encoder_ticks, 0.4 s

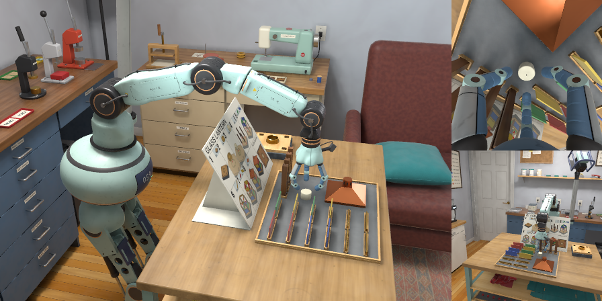R joints 2 60 46 1 67 78, 678 -25 925, 1 1 -100, 17 -99 -1, 57, tips 0 -36 147, 31 18 146, -32 18 147. Torso joints 306. Base. Camera 742 -1400 1780, -21 85 -48, 97 24 0
2074,2735,2574,2057,2816,2934,57,0,-36,147,31,18,146,-32,18,147,306,0,0,2048

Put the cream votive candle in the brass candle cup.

2072,2750,2569,2052,2809,2943,45,0,-32,145,27,16,145,-27,16,145,306,0,0,2048
